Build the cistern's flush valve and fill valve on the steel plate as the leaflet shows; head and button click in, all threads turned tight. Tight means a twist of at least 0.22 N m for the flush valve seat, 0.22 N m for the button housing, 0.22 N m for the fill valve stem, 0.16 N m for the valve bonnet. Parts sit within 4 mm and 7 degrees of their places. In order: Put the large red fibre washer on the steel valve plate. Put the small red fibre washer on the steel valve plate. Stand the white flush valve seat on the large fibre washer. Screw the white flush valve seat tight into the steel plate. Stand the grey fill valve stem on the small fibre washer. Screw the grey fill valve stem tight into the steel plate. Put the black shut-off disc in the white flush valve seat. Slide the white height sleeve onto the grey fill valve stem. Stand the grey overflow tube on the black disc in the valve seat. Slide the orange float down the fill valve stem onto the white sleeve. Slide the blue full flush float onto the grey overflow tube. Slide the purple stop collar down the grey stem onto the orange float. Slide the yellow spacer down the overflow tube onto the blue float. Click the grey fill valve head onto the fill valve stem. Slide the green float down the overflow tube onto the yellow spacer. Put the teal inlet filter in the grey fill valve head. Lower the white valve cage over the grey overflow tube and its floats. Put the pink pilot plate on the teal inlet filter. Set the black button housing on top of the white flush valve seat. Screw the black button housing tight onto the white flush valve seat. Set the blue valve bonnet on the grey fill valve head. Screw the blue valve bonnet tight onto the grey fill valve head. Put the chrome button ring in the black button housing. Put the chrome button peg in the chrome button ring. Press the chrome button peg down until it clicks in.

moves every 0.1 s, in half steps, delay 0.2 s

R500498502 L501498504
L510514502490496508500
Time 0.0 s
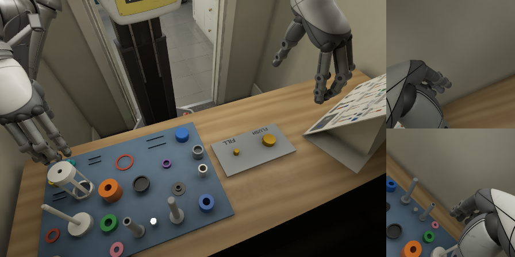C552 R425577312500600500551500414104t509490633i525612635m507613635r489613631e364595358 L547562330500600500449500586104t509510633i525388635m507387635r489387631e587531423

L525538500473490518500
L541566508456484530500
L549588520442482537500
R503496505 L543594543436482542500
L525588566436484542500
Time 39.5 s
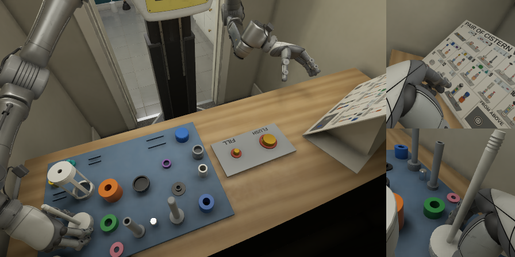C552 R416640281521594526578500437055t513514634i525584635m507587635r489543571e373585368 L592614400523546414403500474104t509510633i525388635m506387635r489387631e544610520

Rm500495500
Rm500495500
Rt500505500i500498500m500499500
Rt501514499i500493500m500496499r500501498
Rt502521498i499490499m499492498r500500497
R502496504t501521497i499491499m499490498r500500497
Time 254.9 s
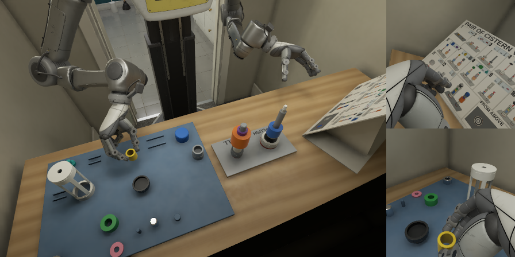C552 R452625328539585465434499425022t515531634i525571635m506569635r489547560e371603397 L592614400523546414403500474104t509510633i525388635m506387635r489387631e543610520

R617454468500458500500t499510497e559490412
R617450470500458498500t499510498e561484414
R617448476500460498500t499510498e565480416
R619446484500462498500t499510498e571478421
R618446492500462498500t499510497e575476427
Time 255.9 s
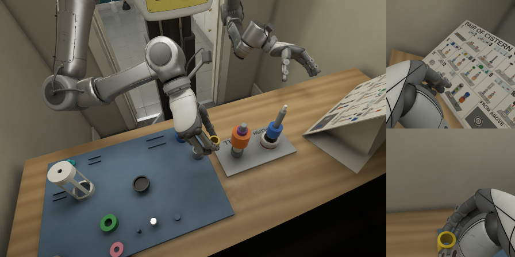C552 R512601323552586497495500400022t515531634i525571635m506569635r489547560e407594359 L592614400523546414403500474104t509510633i525388635m506387635r489387631e543610520

R610448550500472498500t498510498e593472465
R606450558500474498500t498510497e593474473
R600454560500476498500t498510497e593474481
R596460560500476498500t498510497e589474487
R586474553500478498500t497510497
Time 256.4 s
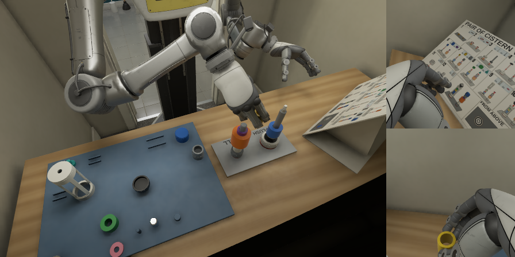C552 R538590335551586509516500401022t515531634i525571635m506569635r489547560e426588351 L592614400523546414403500474104t509510633i525388635m506387635r489387631e543610520

R572488547500482498500t497510497
R553506534500486500500t497510497
R531520521t497510498m501495499
R514522511500496498500t497510498
Rt497510497
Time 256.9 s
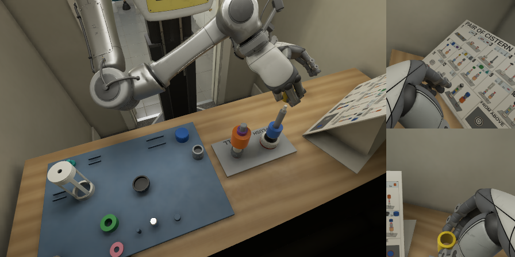C552 R557587346549586517532500405022t515531634i525571635m506569635r489547560e445584351 L592614400523546414403500474104t509510633i525388635m506387635r489387631e543610520

Rt497510497
Rt497510497
Rt497510497m499495498
Rt497510498
Rt497510498
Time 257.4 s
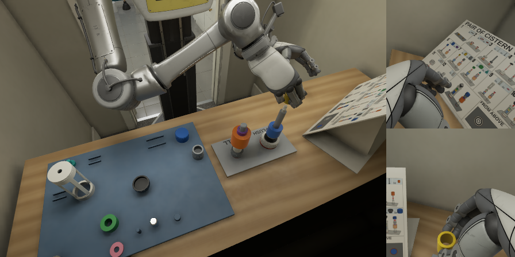C552 R558589347549585517533500406022t515531634i525570635m507569636r489547560e445586352 L592614400523546414403500474104t509510633i525388635m506387635r489387631e543610520

R494500500t497510497
Rt497510497
Rt497510497
Rt496510497
Rt496510497
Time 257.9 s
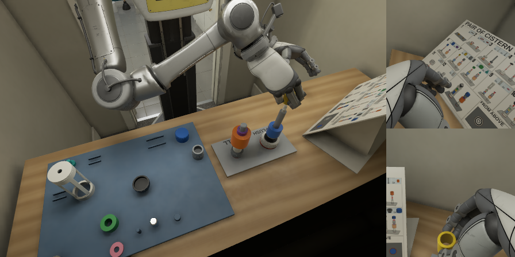C552 R558589347549585517533500406022t515531634i525570635m507569635r489547560e445586352 L592614400523546414403500474104t509510633i525388635m506387635r489387631e543610520

R498498500498500500500t496510497
R496506500t496510497
R496518498496500502500t496510497
R496530498t496510497e490508504
R498532500t496510497e488510506
R498528502t496509497e490512508
R498520502t496509498e492510508
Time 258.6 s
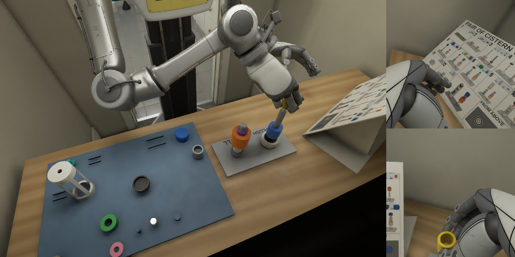C552 R557595346548586516533498406022t515531634i525570635m507569635r489547560e443587353 L592614400523546414403500474104t509510633i525388635m506387635r489387631e543610520

R496516502t496509498e494508506
R496512500t496510498e494506504
R498506500t496511497i500495498m500495498e498504502
Rt496511497i500495499e500502500
Rt496511497
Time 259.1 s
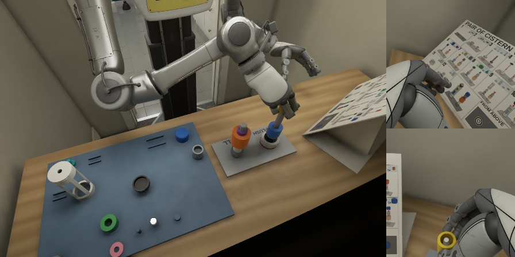C552 R557599346548586516533499406022t515531634i525570635m507569635r489547560e442589354 L592614400523546414403500474104t509510633i525388635m506387635r489387631e543610520

Rt496511497
Rt496511497
Rt496511497
R498512502t496511497
R498538502t496511497
R498558502t496511497
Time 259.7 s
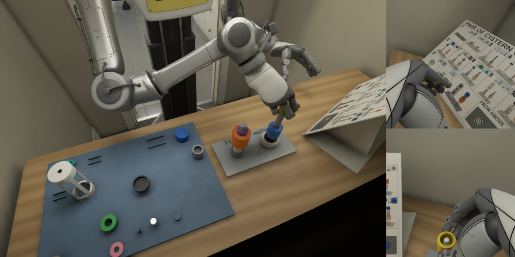C552 R557599346548586516533498406022t515531634i526570635m507569635r489547560e442589354 L592614400523546414403500474104t509510633i525388635m506387635r489387631e543610520

R496564502t496511497e483524519
R496554502t496511497e485518515
R496542502t496511497e487514514
R498524502t496511497e494510510
R498510502t496511497e496506504
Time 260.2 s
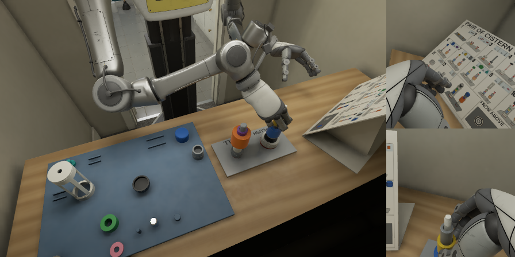C552 R557614346548586516533498406022t515531634i526570635m507569635r489547560e439595359 L592614400523546414403500474104t509510633i525388635m506387635r489387631e543610520

Rt496511497e498502500
Rt496511497
Rt496511497
Rt498505499i500498499m500497499
Rt500501500i500499500m500499500
Rt500499500i500501500m500501500
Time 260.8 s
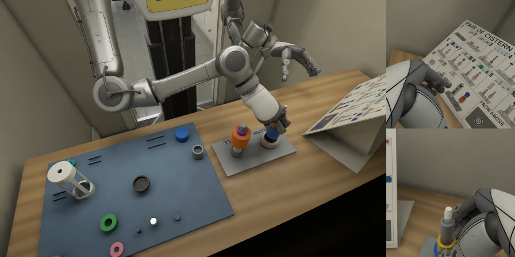C552 R557616346548586516533498406022t515531634i526570635m507569635r489547560e438596359 L592614400523546414403500474104t509510633i525388635m506387635r489387631e543610520

hold
Rt500499500i500501500m500501500
Ri500502500m500502500
Rt499495500i500505500m500505500
Rt499492500i500508500m500509500r500498505
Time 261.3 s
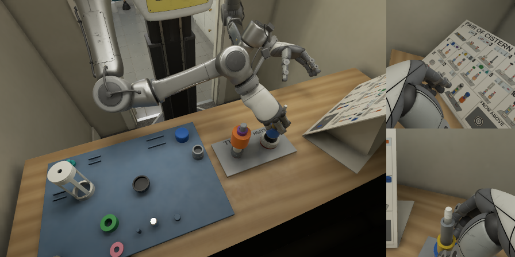C552 R557616346548586516533498406026t515529634i526571635m507570635r489547560e438596359 L592614400523546414403500474104t509510633i525388635m506387635r489387631e543610520

Rt498490500i500510500m500511500r500497507
Rr500497507
Rr500499506
hold
hold
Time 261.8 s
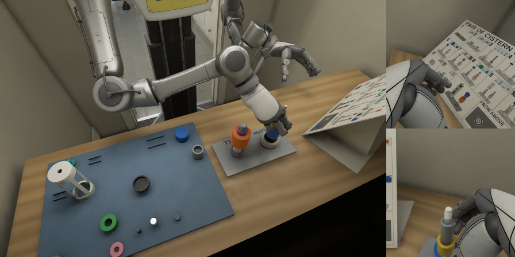C552 R557616346548586516533498406048t513518634i526583635m507583635r489543568e438596359 L592614400523546414403500474104t509510633i525388635m506387635r489387631e543610520

Rr500500501
R492488500
R480468495
R466446491
R458430488e475474471
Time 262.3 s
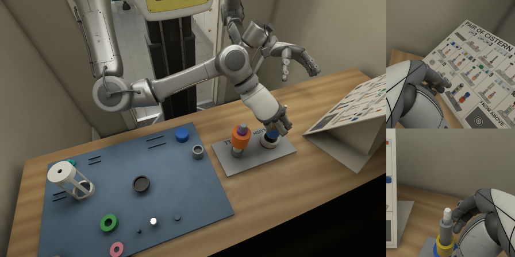C552 R556613346548586515533498406049t513518634i526583635m507583635r489543571e437595359 L592614400523546414403500474104t509510633i525388635m506387635r489387631e543610520

R452422486e473466465
R445418484498500504500e471458461
R427432485495500514500e463456461
R406460486493500524500e449458464
R392496486491500530500e437466474
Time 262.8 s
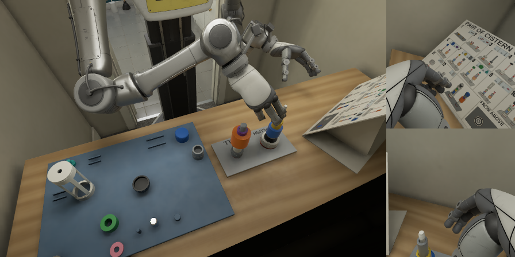C552 R543595342546588514533498406049t513518634i526583635m507583635r489544571e430587350 L592614400523546414403500474104t509510633i525388635m506387635r489387631e543610520

R388524486491500534500e431474483
R388544486491500536500e430482493
R394558488491500538500e434488500
R402568490491500536500e438492506
R410574491491500532500e442496510
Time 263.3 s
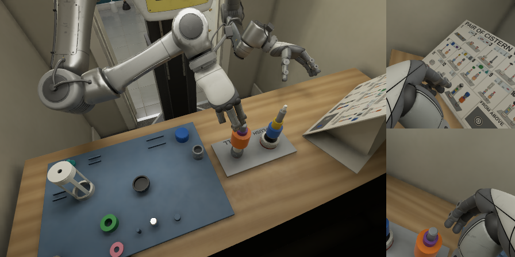C552 R515602338520598506533499406049t513518634i526583635m507583635r489544571e412581347 L592614400523546414403500474104t509510633i525388635m506387635r489387631e543610520

R426578493493500526500
R448578496495500518500
R470572499498500512500
R486562499
R494542502
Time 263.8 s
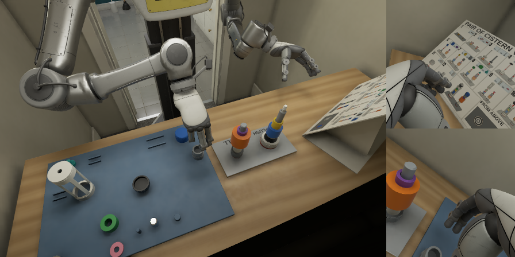C552 R498621336501600500533500406049t513518634i526583635m507583635r489544571e401584351 L592614400523546414403500474104t509510633i525388635m506387635r489387631e543610520

R498520502
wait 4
R500498502
R502498502
hold
hold
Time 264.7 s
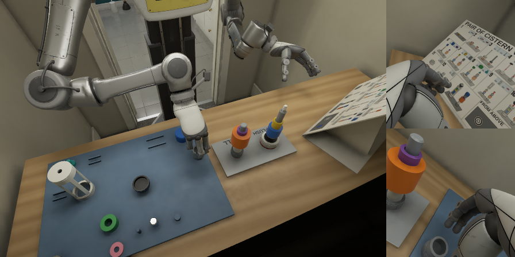C552 R497627336500600500533500406049t513518634i526583635m507583635r489544571e400586354 L592614400523546414403500474104t509510633i525388635m506387635r489387631e543610520

R500498502
hold
R500500502e500494496
R500510502
R498522500
R498528500
R498528502
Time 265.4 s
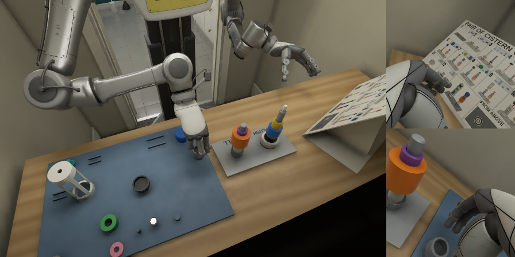C552 R497628336500600500533500406049t513518634i526583635m507583635r489544571e400586354 L592614400523546414403500474104t509510633i525388635m506387635r489387631e543610520

R500526502
R500524502
R500514502
hold
hold
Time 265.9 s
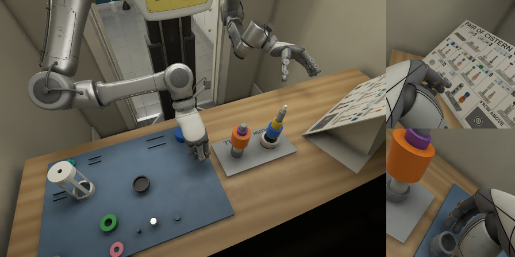C552 R497636336500600500533500406049t513518634i526583635m507583635r489544571e400589356 L592614400523546414403500474104t509510633i525388635m506387635r489387631e543610520

Rt500503500i500498500m500498500
Rt501506500i500495500m500495500
Rm500495500
Rt501505500i500495500m500495500
Rt501505500i500495500m500495500
Rt501505500i500495500m500495500
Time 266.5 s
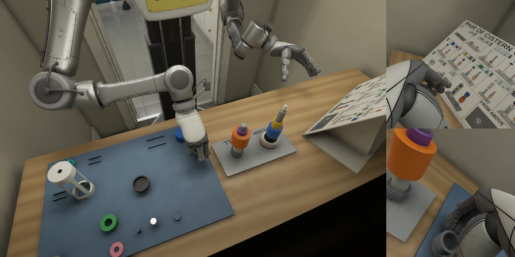C552 R497636336500600500533500406038t514523634i526578635m507578635r489544571e400589356 L592614400523546414403500474104t509510633i525388635m506387635r489387631e543610520

Rt501505500i500495500m500495500
Rt500501500i500495500m500499500
Rt500501500i500499500m500499500
Rt501513497i499495499m500494498r500500499
Rt503525493i498491497m499489496r500500497
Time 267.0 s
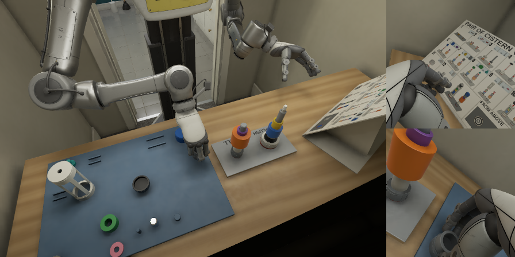C552 R497636336500600500533500406031t514526635i526572636m507574636r489544571e400589356 L592614400523546414403500474104t509510633i525388635m506387635r489387631e543610520

Rt502524493i498490497m499489496
R500496502t502523493i498488497m499488496r500500497
R500482502t502522494r500500497
R502464502t502522494r500500497e505486484
R512440502t502522493r500500497e517478475
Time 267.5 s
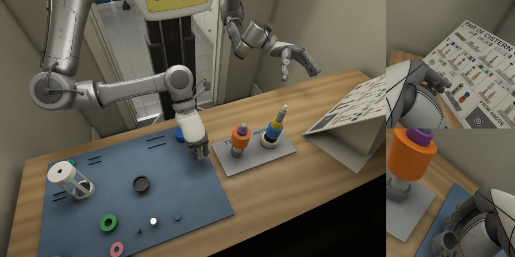C552 R497635336500600500533500406027t515529634i526572636m506573635r489544567e400589356 L592614400523546414403500474104t509510633i525388635m506387635r489387631e543610520

R526420503t502523493r500501497e535476469
R544402502t502524492m500488495r500501497e557470462
R556394498t502527491i498486496m500486495r500501497e574462457
R564388494500498500500t502530489i498485495m500485494r500501498e584456455
R564390492500496500500t502531489i498484495m500484494e586452459
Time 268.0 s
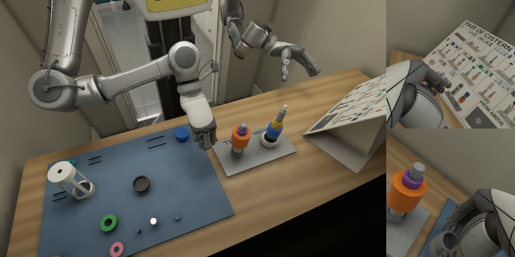C552 R504617336500600500533500406027t515529634i526572636m506573635r489545562e406584350 L592614400523546414403500474104t509510633i525388635m506387635r489387631e543610520

R568400499t502531489r500502499e589454465
R570414505t502531489e589442467
R568440513500502502500t502531489e577426465
R560464512t502531489e563422468
R540496509498502500500t502531489e537458485
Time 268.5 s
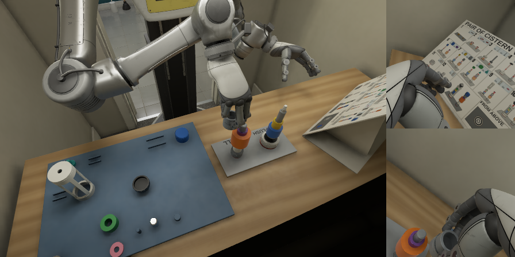C552 R521593335500600500534500406027t515529634i526572635m506573635r489547560e428572340 L592614400523546414403500474104t509510633i525388635m506387635r489387631e543610520

R518518505t502531489e514494499
R504518502t502531489
Rt502531489
Rt502531489
Rt502531489
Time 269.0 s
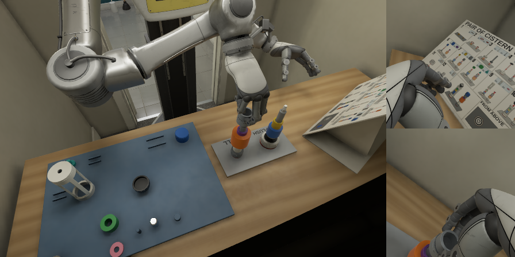C552 R529593337499600499533500406027t515529634i526572635m506573635r489547560e437563337 L592614400523546414403500474104t509510633i525388635m506387635r489387631e543610520

R498500502500500498500t501531489
R498504500t501531489
R500510500502500496500t501531489
R500514500t501531489
R498516500t501531489
R498514500t501531489
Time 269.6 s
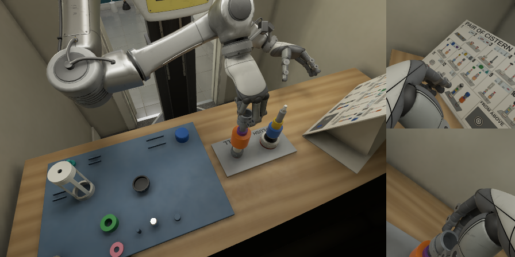C552 R529595337501600500533500406027t515529634i526572635m506573635r489547560e437564337 L592614400523546414403500474104t509510633i525388635m506387635r489387631e543610520

R498514502t501531489
Rt501531489
Rt501531489
Rt501531489
Rt501531489
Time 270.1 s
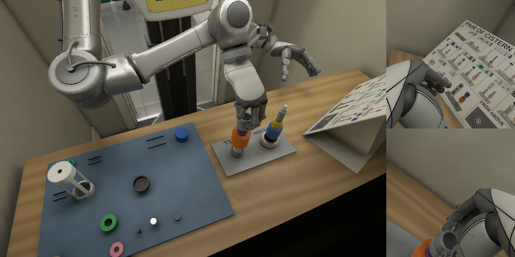C552 R529598336502600500533500406027t515529634i526572635m506573635r489547560e436566338 L592614400523546414403500474104t509510633i525388635m506387635r489387631e543610520

R498504502t501531489
R498510502t501531489
R498516502t500531489
R498520502t500531489
R498522502t500531489
R496526502t500531489
R496530502t503532488
Rt503532488
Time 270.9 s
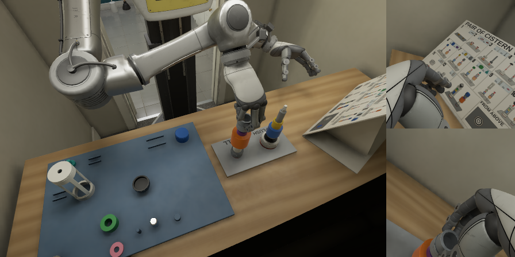C552 R530599336502600500533499406026t515529634i526571635m506572635r489547560e435567338 L592614400523546414403500474104t509510633i525388635m506387635r489387631e543610520

Rt503532489m500485495
R498516502t503532489
R498512502t503532489
R498506504t503532489
R498502504t503532488
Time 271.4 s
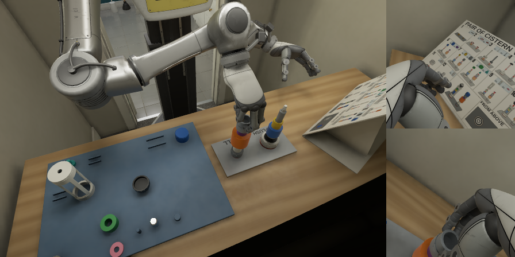C552 R529600336502600500533499406026t515529634i526571635m507572635r489547560e435567338 L592614400523546414403500474104t509510633i525388635m506387635r489387631e543610520

Rt503531488
R498504504500500500500t503531488
Rt503531489
Rt503531489
Rt502524493i498488497m500488496
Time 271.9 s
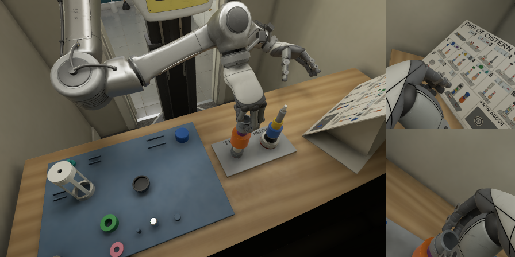C552 R529600336502600500533499406026t515529634i526571635m507573635r489547560e435567338 L592614400523546414403500474104t509510633i525388635m506387635r489387631e543610520

Rt501508498i499496499m500496499
R498502502t500499500i500501500m500501500
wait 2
Rt500500499i500501500m500501500
Rt500498500i500503500m500503500
Rt499493500i500507500m500507500r500499503
Rt498490500i499510500m500510500r500497506
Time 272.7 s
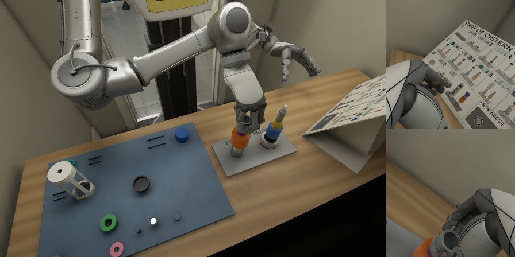C552 R529600336501600500533500406032t515527634i526574636m507575635r489547560e435568339 L592614400523546414403500474104t509510633i525388635m506387635r489387631e543610520

Rt498490500i499510500m500510500r500497507
Rt499493500r500498507
Rm500502500
Rt500499500r500500503
Ri500501500
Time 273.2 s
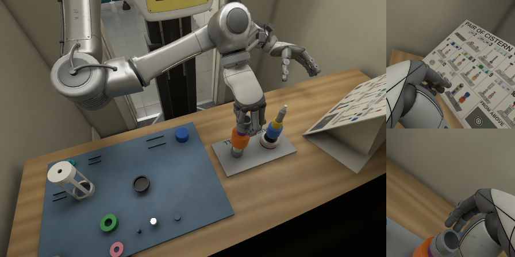C552 R529601336501600500533500406056t513515634i525586636m507587635r489543569e435568339 L592614400523546414403500474104t509510633i525388635m506387635r489387631e543610520

hold
R498500502
R498496502
R498474502e502482492
R494452500e502470488
R469454485500506500500e480476487
R439476468500514500500e450490492
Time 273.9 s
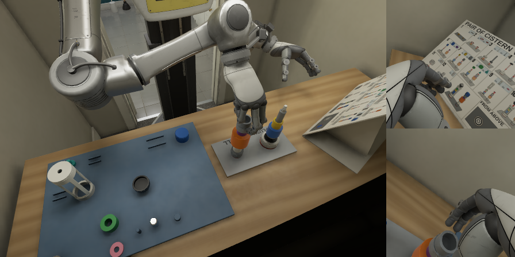C552 R529597336502600500533500406056t513515634i525587636m507587635r489544571e436566338 L592614400523546414403500474104t509510633i525388635m506387635r489387631e543610520

R412504451500518500500e420502497
R398528442500516500500e402510506
R392542440500516502500e393514512
R392542442500516502500e395510518
R394542442500518502500e399504520
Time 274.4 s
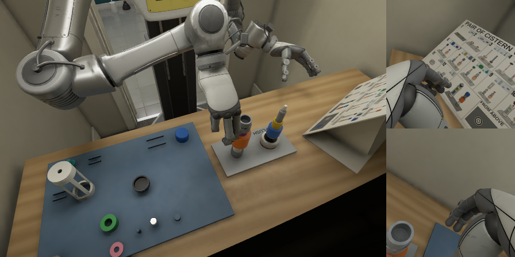C552 R508598324502600500520500402056t513515634i525587636m507587635r489544571e415565338 L592614400523546414403500474104t509510633i525388635m506387635r489387631e543610520

R394542442500518502500e403502524
R394542442500518500500e409500529
R394540442500518500500e413496531
R394542442498518500500e421494533
R396542442498518502500e429494533
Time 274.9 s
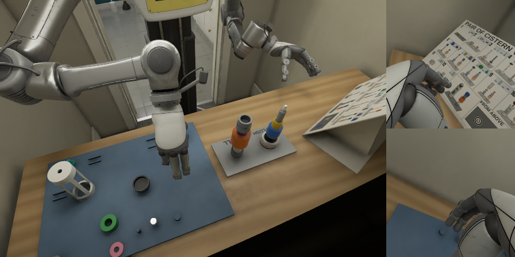C552 R484608310501600501507500400056t513515634i525587636m507587635r489544571e395566343 L592614400523546414403500474104t509510633i525388635m506387635r489387631e543610520

R396542442498518502500e435492532
R396540442500518502500e443492530
R396540442500518500500e449494530
R400538444498518500500e457492526
R410536451498516500500e465494523
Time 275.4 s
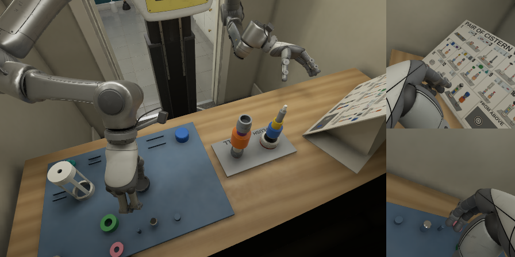C552 R457619295500600501491501400056t513515634i525587636m507587635r489544571e377564351 L592614400523546414403500474104t509510633i525388635m506387635r489387631e543610520

R423534459498514502500e477498517
R443534470498510502500
R463532481498506500500
R482520491
hold
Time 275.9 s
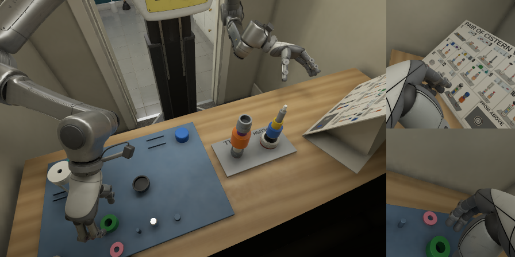C552 R436630283500600500479500402056t513515634i525587636m507587635r489544571e368563357 L592614400523546414403500474104t509510633i525388635m506387635r489387631e543610520

R500498502
hold
R502500502500502500500
R502510502
R504520500
R504526502500502502500
